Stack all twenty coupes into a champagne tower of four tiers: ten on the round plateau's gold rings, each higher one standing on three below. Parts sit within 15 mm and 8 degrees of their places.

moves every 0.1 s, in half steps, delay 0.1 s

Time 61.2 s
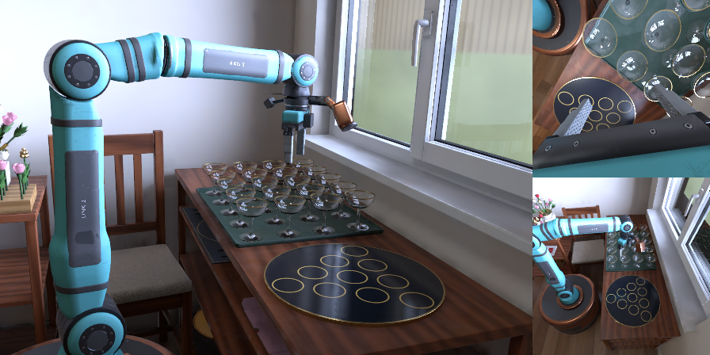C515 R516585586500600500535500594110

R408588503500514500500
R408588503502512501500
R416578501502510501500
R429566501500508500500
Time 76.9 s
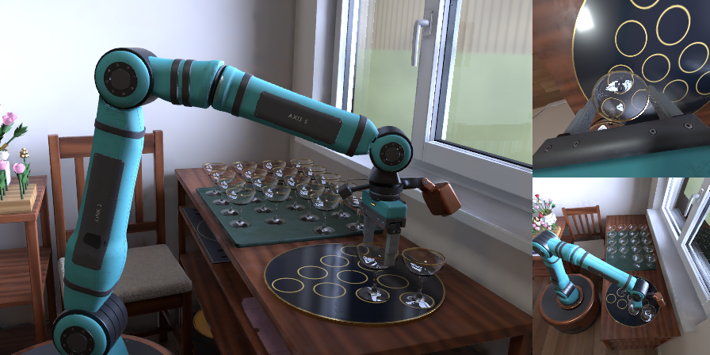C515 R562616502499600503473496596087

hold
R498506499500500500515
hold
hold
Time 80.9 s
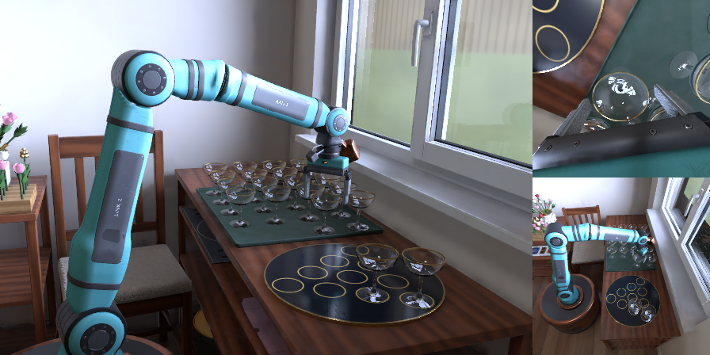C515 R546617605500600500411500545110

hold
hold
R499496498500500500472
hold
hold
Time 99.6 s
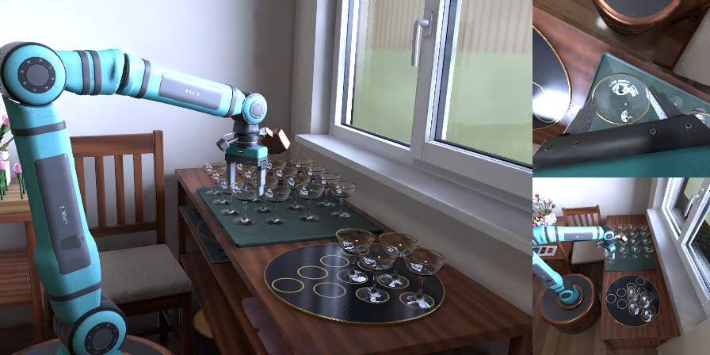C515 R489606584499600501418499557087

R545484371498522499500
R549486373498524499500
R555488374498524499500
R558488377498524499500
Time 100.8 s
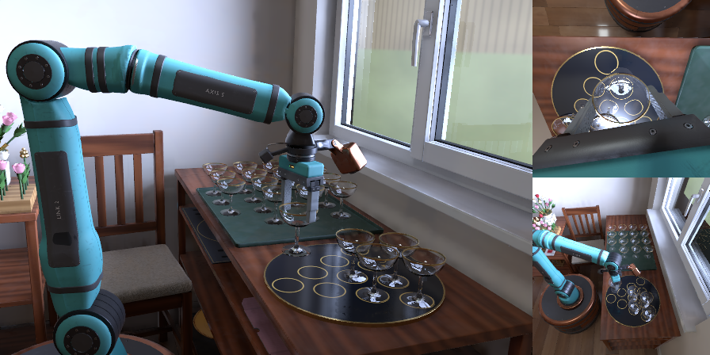C515 R524602521499600501449499586087

R576534422498512499500
R555538445499508498500
R532536468
R514526487498502499500
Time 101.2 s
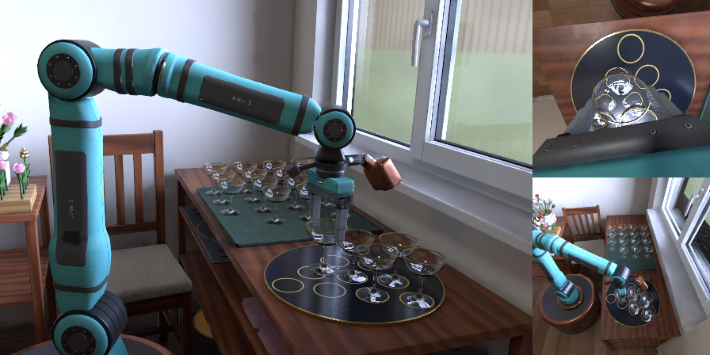C515 R536608508500600501456499590087

hold
R501504498
hold
hold
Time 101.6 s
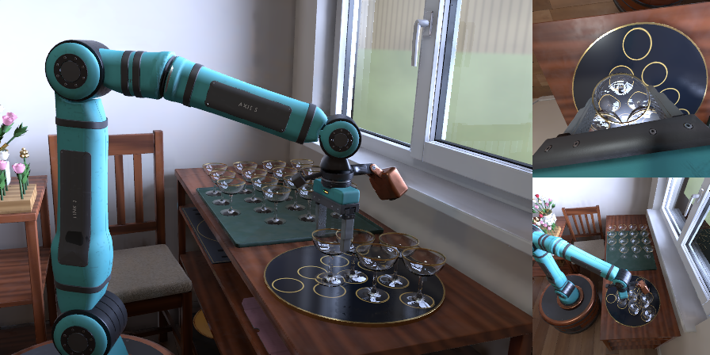C515 R538610507500600500456500590087

hold
R499510502
R498520501
R498528499
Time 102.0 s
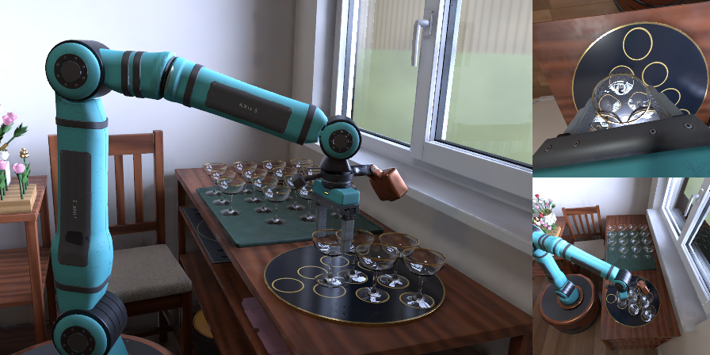C515 R538612507500600500456500590087

R498524499501500498500
R498518499
R498510499
R498504499
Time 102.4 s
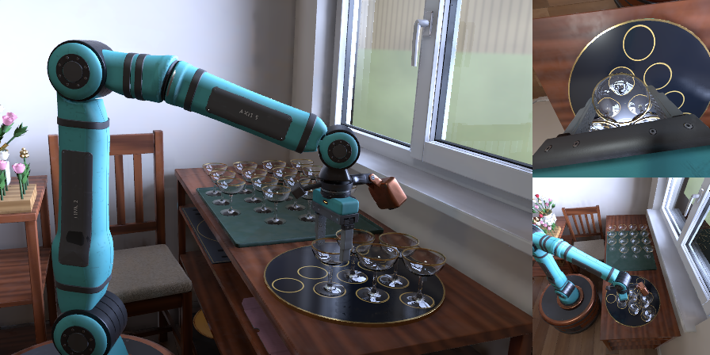C515 R538616507500600500456500590087

R498500499500500500515
hold
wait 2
R498496501
R498486501
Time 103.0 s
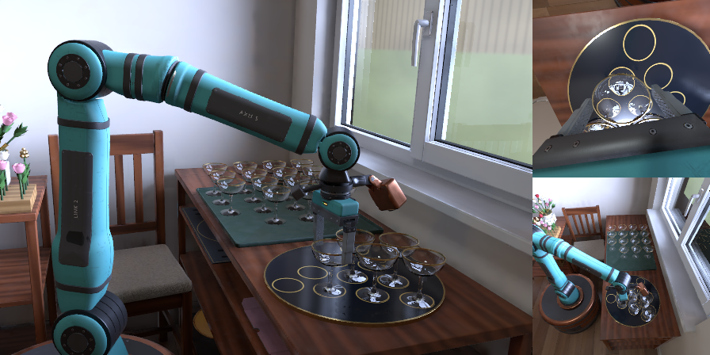C515 R538617507500600500456500590102

R498472499
R498448499
R499428502
R496420513
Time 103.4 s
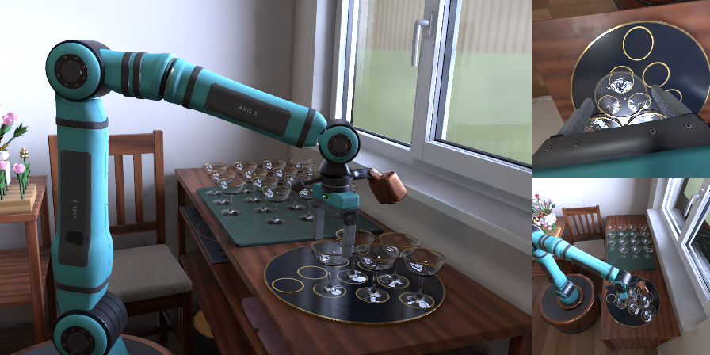C515 R538609507500600500456500590102

R491426531500498500500
R484442564500492500500
R476458593500488500509
R471476616500484500500
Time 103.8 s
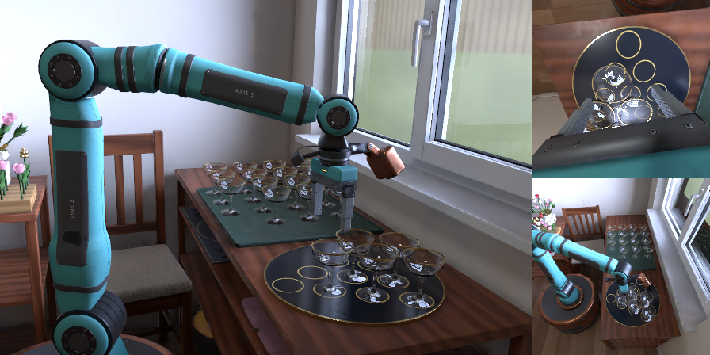C515 R536599514500600500454500589102

R469486624500482500500
R470494629502480501500
R467498630502478501500
R467502630502478501500
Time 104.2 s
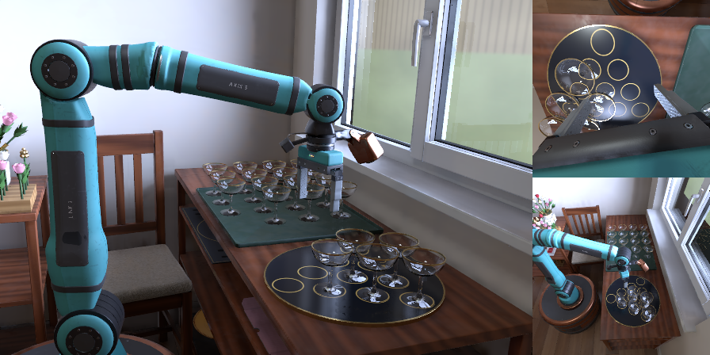C515 R530597539500600500443500582110

R467504630502476501500
R469506631502476501500
R469508631502476501500
R469510631502476501500
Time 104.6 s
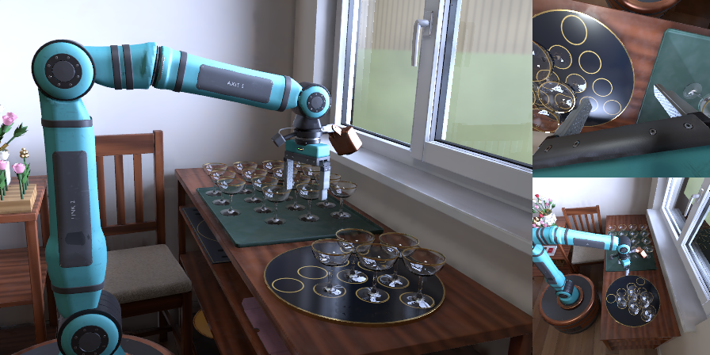C515 R525598562500600499431500573110

R469510631502476501500
R470512629502476501500
R468512628502476501500
R468514628502476501500
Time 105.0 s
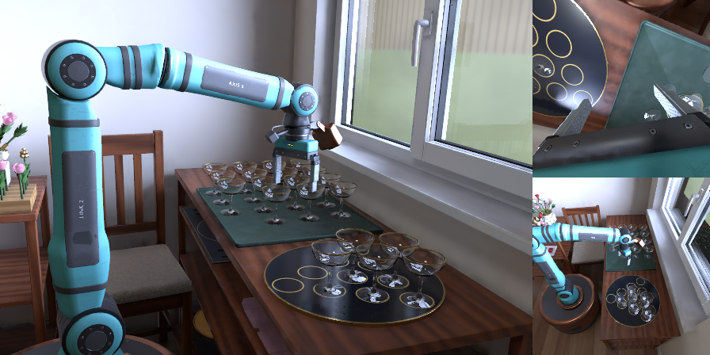C515 R520600582500600499422500563110

R467516630502478501500
R468518628502480499500
R470520627502482501500
R471520615502484501500
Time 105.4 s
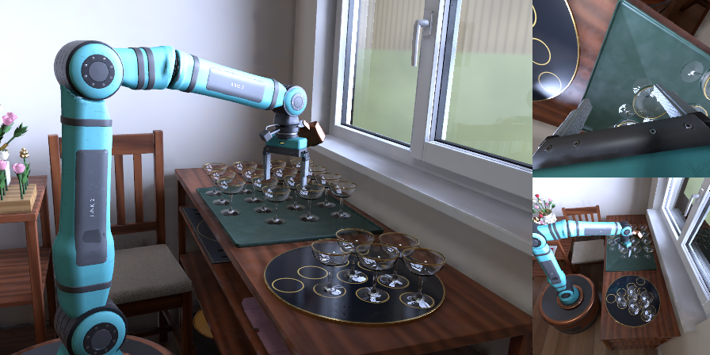C515 R515603605500600499415500552110

R476522599502488501500
R482520570502492501500
R488518542
R495510517502498501500
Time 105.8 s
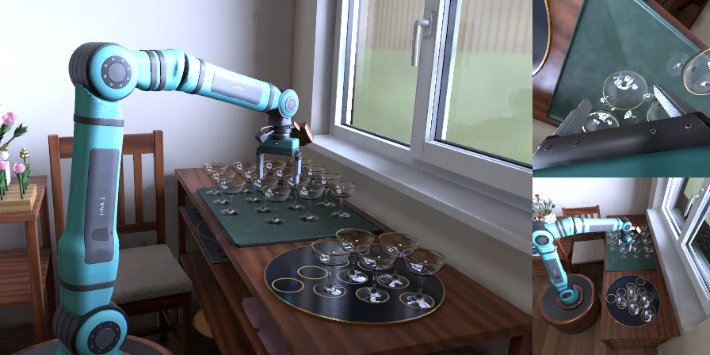C515 R511607622500600500411500546110

R496504505
hold
hold
R498512499
R498528499
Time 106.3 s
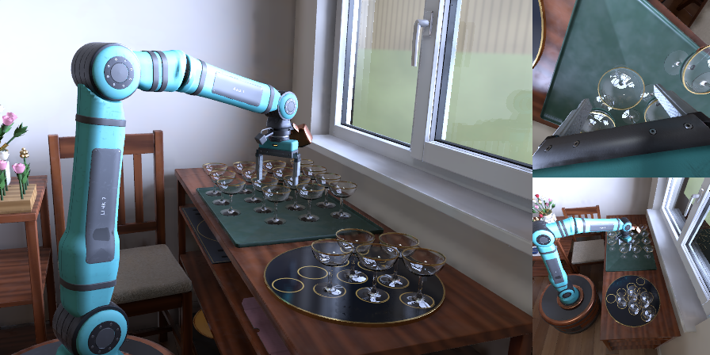C515 R510608623500600500411500545110

R496540499
R496542499
R496534499
R498522499
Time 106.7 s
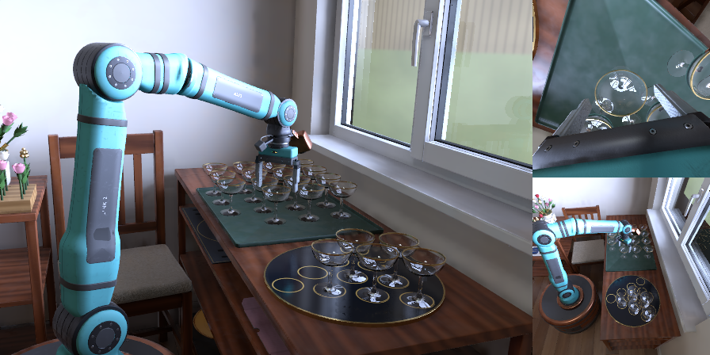C515 R510614623500600500411500545110

R498510499
hold
hold
R499496498500500500472
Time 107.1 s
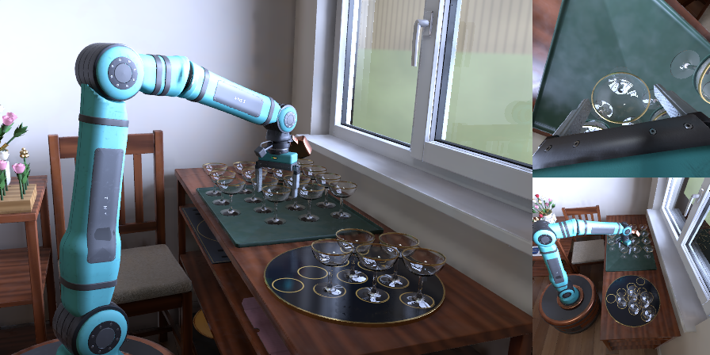C515 R510618623500600500411500545110

hold
hold
R498498499
R498496499
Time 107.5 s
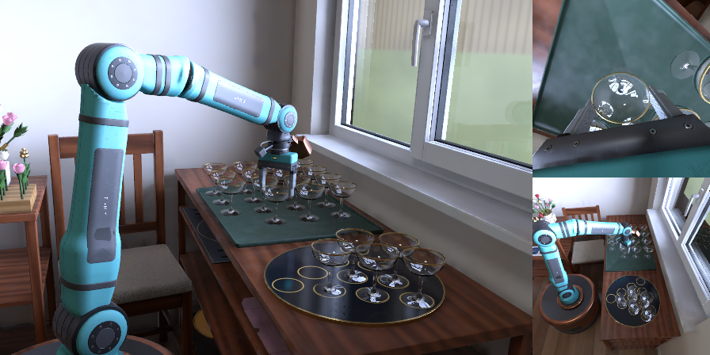C515 R510618623500600500411499545087

R498488499
R499476496
R505462481
R515454461501498498500
R531454434
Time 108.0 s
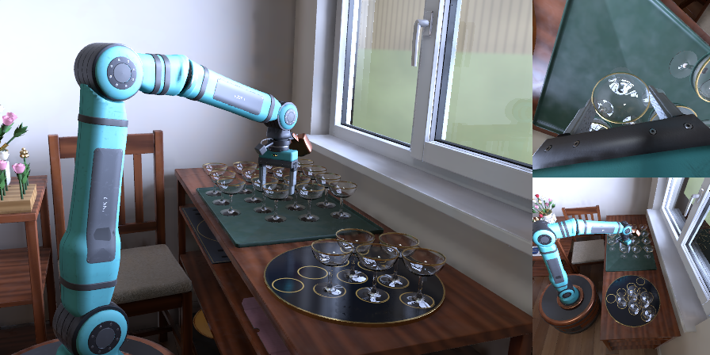C515 R511614622500600500411499545087

R544458413500496500500
R552464398500496500500
R558472392
R560476390499496498500
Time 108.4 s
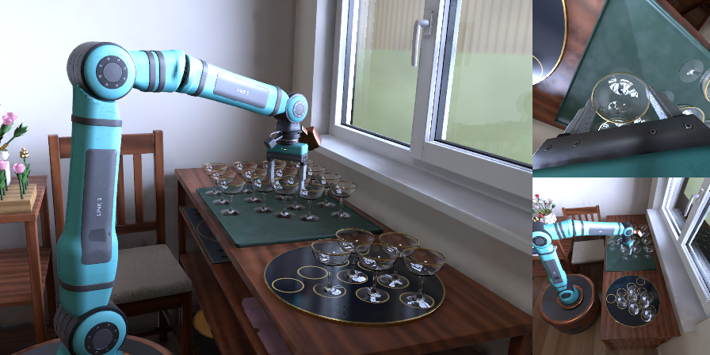C515 R518608609499600501410499543087

R564480391498494499500
R566482394498494499500
R569484395498494499500
R571484396498494499500
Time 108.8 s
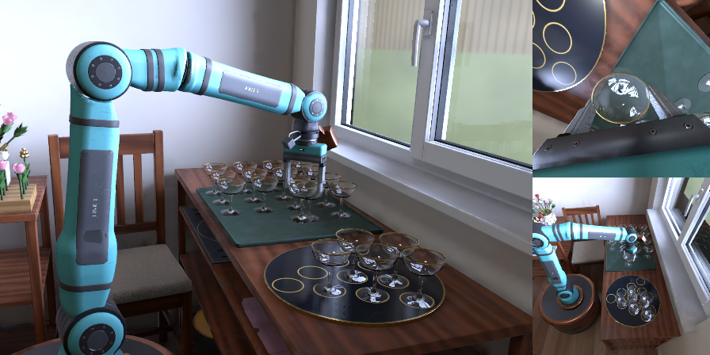C515 R531604587499600501408499540087

R573486396
R577488399500494500500
R580490402
R582492403499494498500
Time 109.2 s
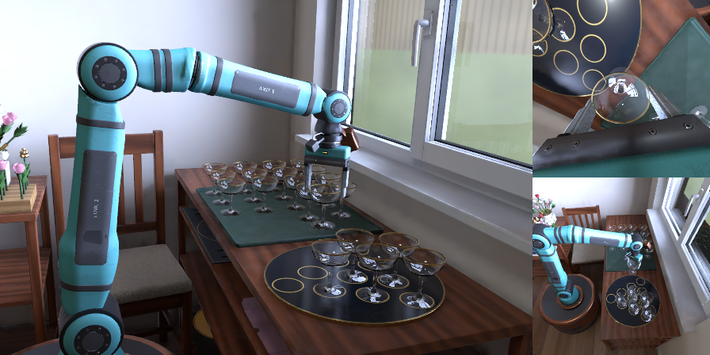C515 R543602572499600501407499538087

R583496405
R585506408498494499500
R583514413
R571530425500496500500
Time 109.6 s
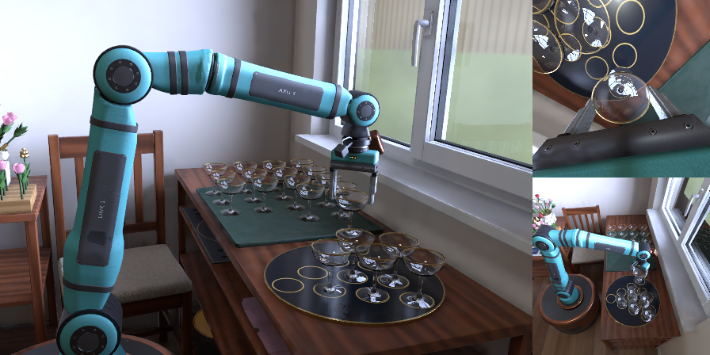C515 R560602553500600501406499534087

R556538443
R533536466
R515530484
R504516495
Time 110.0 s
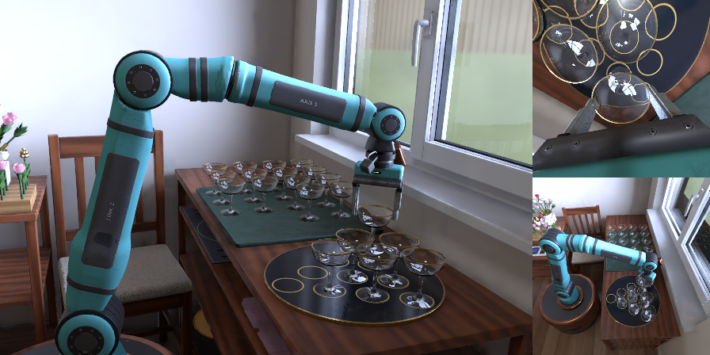C515 R569608544499600501406499533087

hold
hold
hold
R498508499
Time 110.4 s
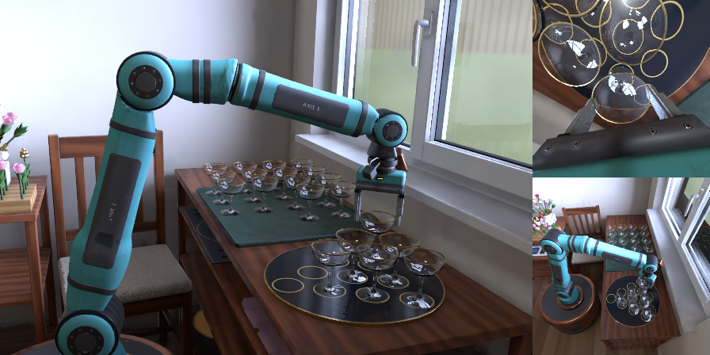C515 R570611543500600500406500533087

R498520499
R498526499
R496524499
R496516499
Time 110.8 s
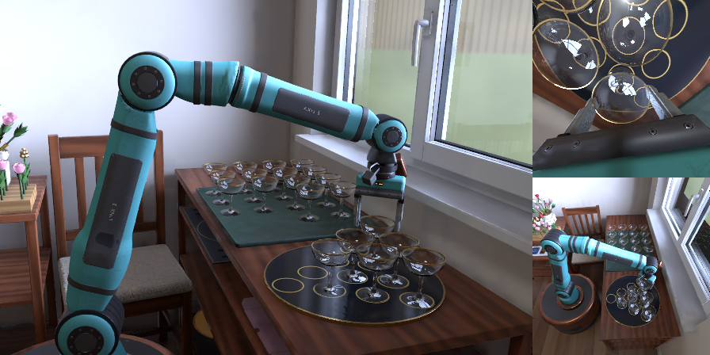C515 R570615543500600500406500533087

R498510499
hold
R498500499500500500515
hold
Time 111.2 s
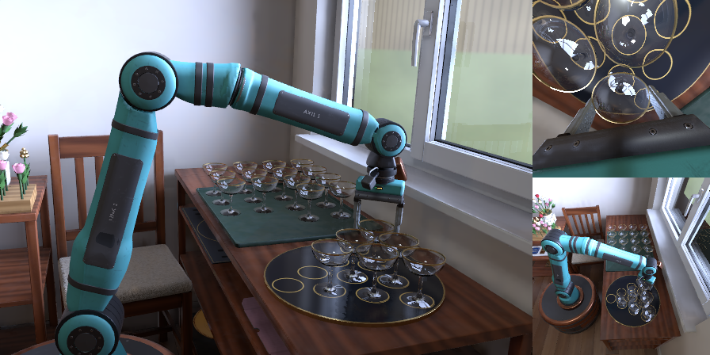C515 R570617543500600500406500533088

hold
hold
R499494498
R499486498
R499472498
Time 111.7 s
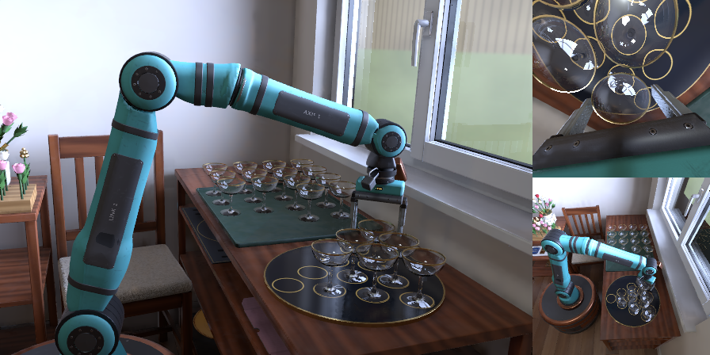C515 R570617543500600500406500533102

R496448499
R496426501
R492418512
R488424528
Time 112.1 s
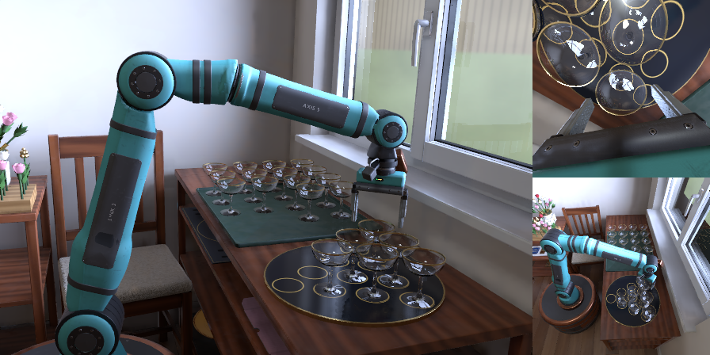C515 R570608543500600500406500533102

R477444558
R468460584500502500509
R457480606500504500500
R454490618500506500500
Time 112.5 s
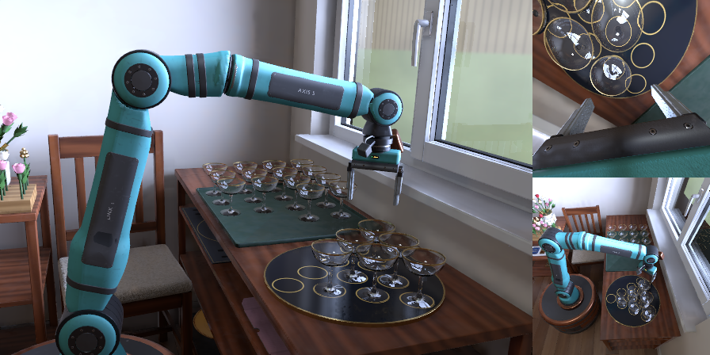C515 R566598554500600500406500534110

R453502622500506500500
R452506624500506500500
R453512622500506500500
R453512622502506499500
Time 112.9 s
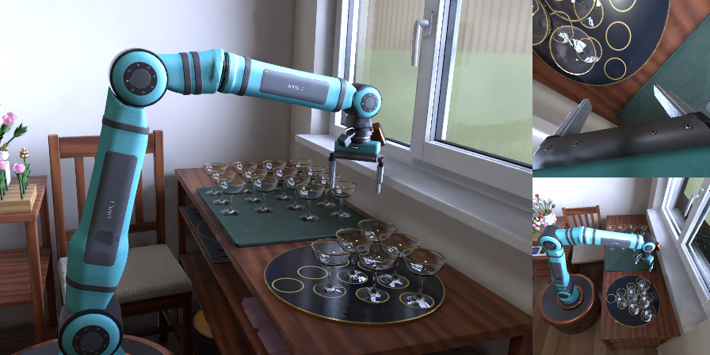C515 R558599576500600499407500537110

R453516620502506499500
R453516620502506501500
R453518622502506501500
R455520622502506501500
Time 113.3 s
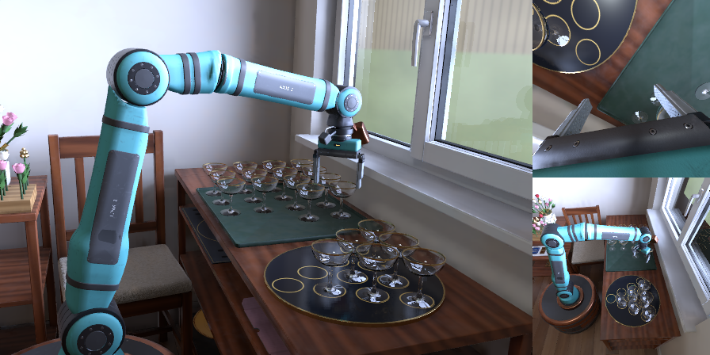C515 R551602595500600500409500540110

R453520622
R454518618502504501500
R459516607502504501500
R465514592
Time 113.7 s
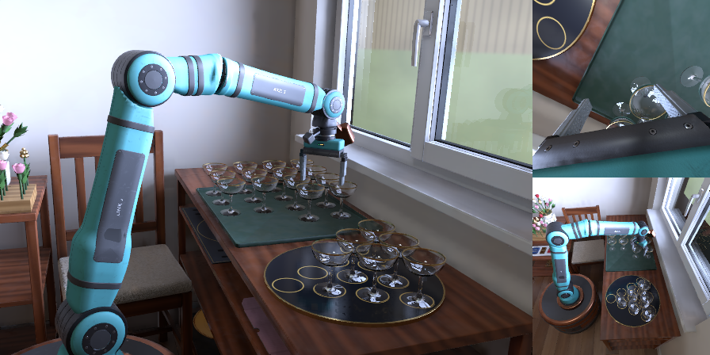C515 R543606617500600500410500543110

R473510567
R479506544
R490500520
R496498507
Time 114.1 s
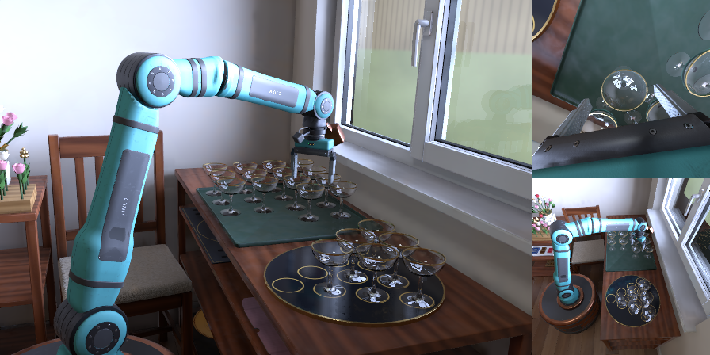C515 R537608631500600500410500544110

R498496499500502500500
hold
hold
R498512499
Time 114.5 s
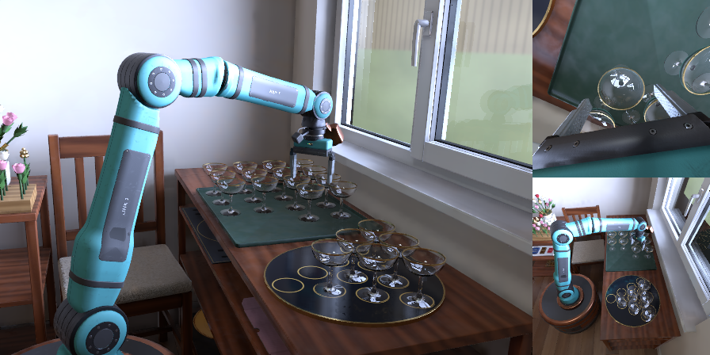C515 R537608632500600500411500545110

R498528499
R498540499
R496542499
R496532499
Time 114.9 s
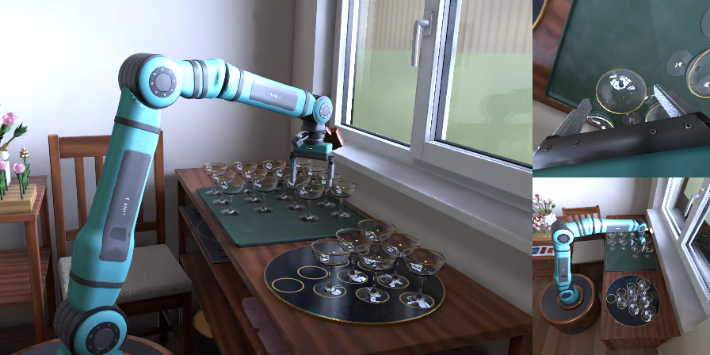C515 R537614632500600500411500545110

R498522499
R499510498
hold
hold
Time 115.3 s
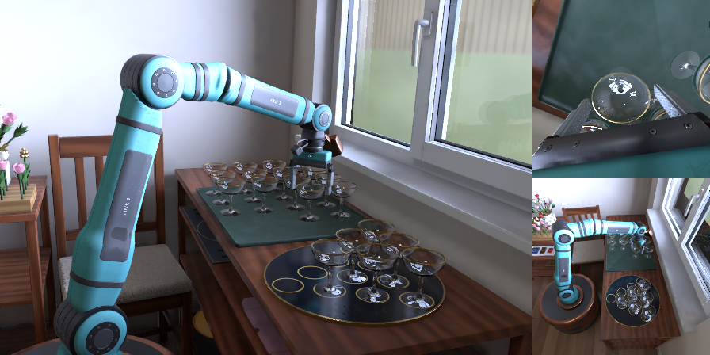C515 R537618632500600500411500545110

R498496499501500498472
hold
hold
hold
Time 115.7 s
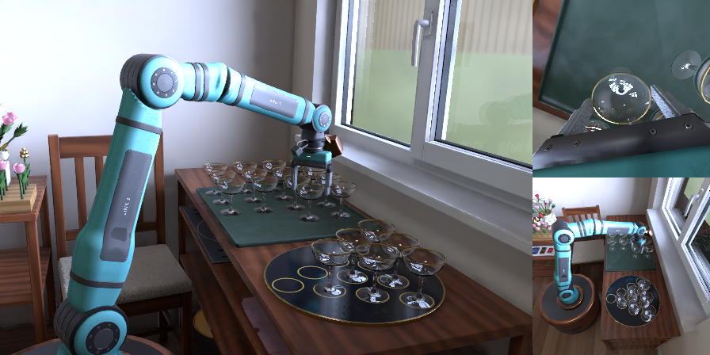C515 R537618632500600500411500545087

R498494499
R496484499
R497472495500498500500
R495460474500494500500
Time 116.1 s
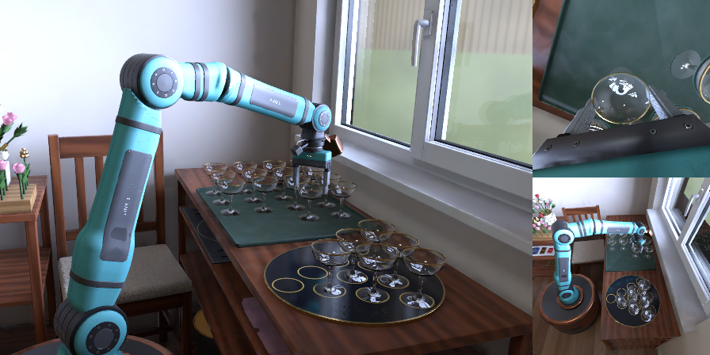C515 R537616632500600500411500545087

R496454449500488500500
R491456416500480500500
R491462391500472500500
R490470376500464500500
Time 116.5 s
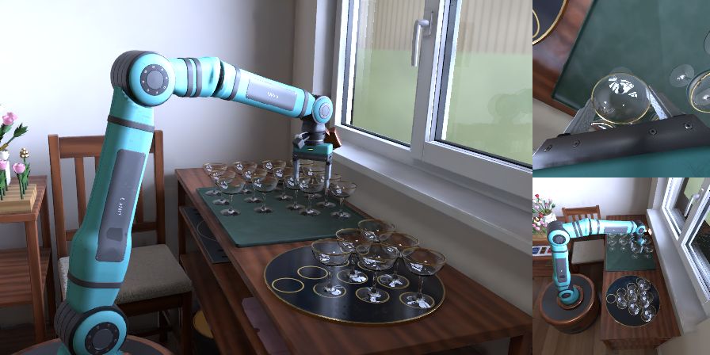C515 R536609620500600500406500535087

R489476370500460500500
R488482374500458500500
R489484378498456499500
R490488383498456499500
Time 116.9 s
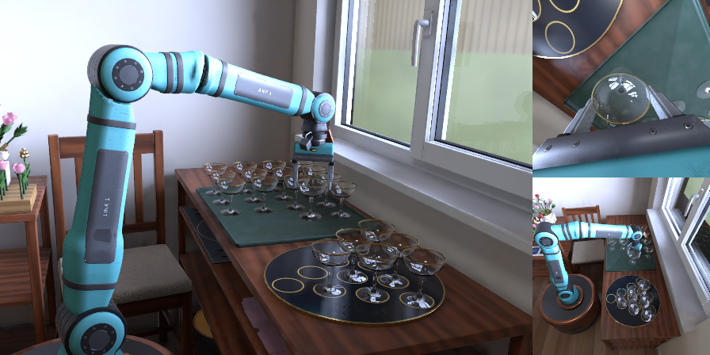C515 R535606597500600501400500510087

R489490385498456499500
R489490387500456500500
R489490387500456500500
R491492387498456501500
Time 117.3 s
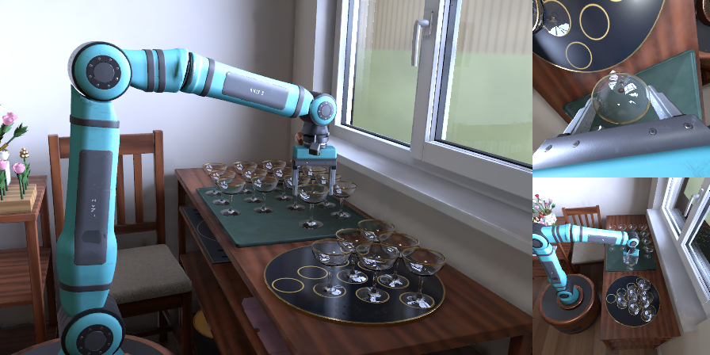C515 R533605577500600501402501482087

R490494383498456501500
R491496379498456499500
R490496374500458500500
R489500372498460499500
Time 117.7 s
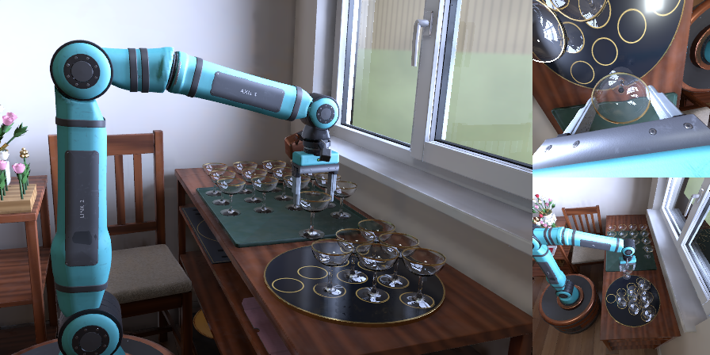C515 R532604559500600501409500459087

R489506372498462499500
R490514383498466499500
R491522400498474499500
R494526432498484501500
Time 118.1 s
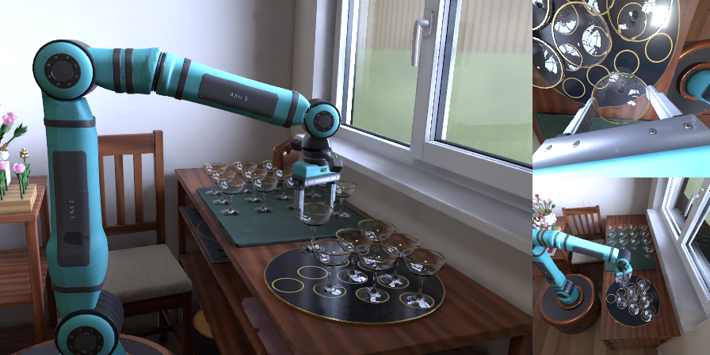C515 R530607535500600501422501437087

R496526462
R498516485
R499506496
hold
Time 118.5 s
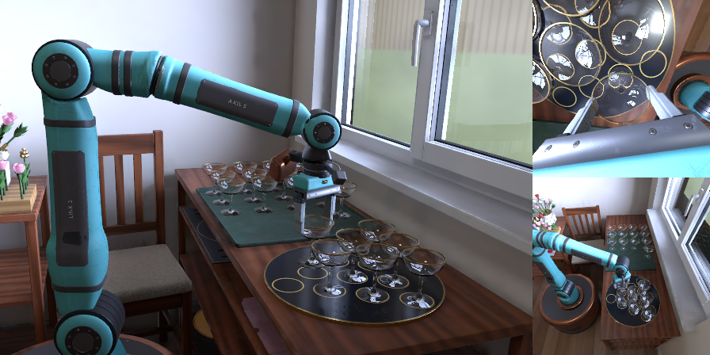C515 R530611530499600500424500435087

hold
R498510499
R498520501
R498528501
R498524501
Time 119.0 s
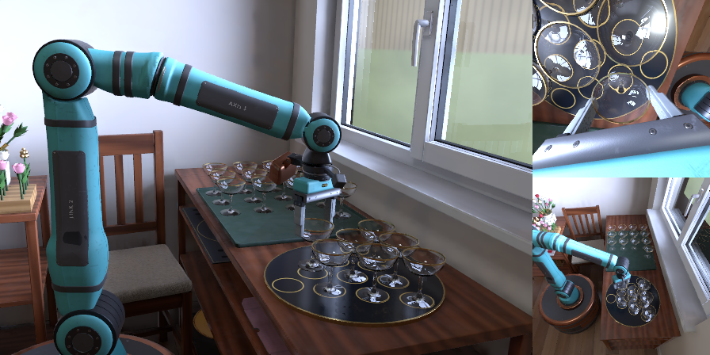C515 R530614530500600500424500435087

R498518499
R498510499
hold
R498500499501500498515
